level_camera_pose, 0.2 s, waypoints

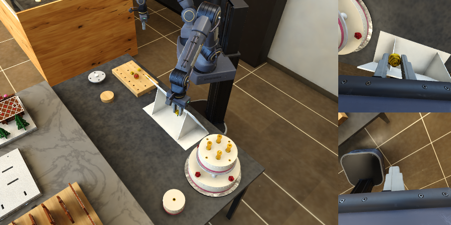R -187 1031 1780, 0 100 0, -22 0 98, 0. L 48 958 855, 0 100 0, -80 0 61, 25. Base. Camera 1235, 0 75 66, 100 0 0
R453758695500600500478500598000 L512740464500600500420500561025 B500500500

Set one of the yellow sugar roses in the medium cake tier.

L523739454500600500420500561017
